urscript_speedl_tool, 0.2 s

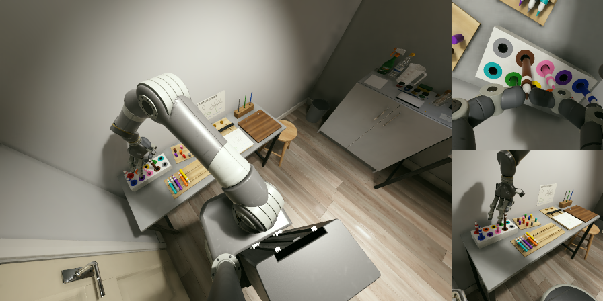R -452 778 422, -5 100 -3, -45 -5 -89, 3, tips 0 -15 158, 30 96 175, 0 12 160, -30 95 176. Base. Camera 1703, 0 85 53, 100 0 0

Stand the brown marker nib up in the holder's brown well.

speedl(in_tool([0.003, 0.004, 0.029, 0.08, -0.04, 0.00]), a=5)
rq_move(255)
set_thumb([0.000, 0.000, 0.000])
set_index([0.000, 0.000, 0.000])
set_middle([0.000, 0.000, 0.000])
set_ring([0.000, 0.000, 0.000])
set_base([0.000, 0.000, 0.00])
